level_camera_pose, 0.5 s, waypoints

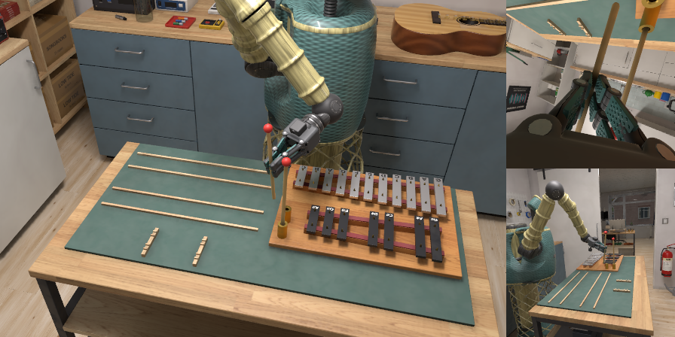R 58 772 1010, -65 34 -68, 72 0 -69, 9. Base. Camera 977, 0 61 79, 100 -1 0
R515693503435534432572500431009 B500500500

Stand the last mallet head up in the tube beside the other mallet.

R533693500439522424578500437000
